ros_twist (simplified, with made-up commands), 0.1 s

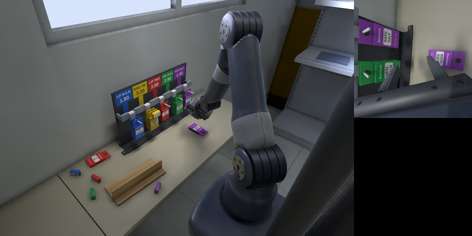R 494 -277 113, 62 -34 -71, -78 -34 -52, 64. Base. Camera -35 448 737, 53 -60 -59, -74 -67 2

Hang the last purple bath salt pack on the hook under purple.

twist: {linear: {x: -0.035, y: -0.013, z: -0.031}, angular: {x: 0.96, y: -0.10, z: -1.32}}
gripper: {position: 0.064}
cmd_vel: {linear: {x: 0.000, y: 0.000}, angular: {z: 0.00}}
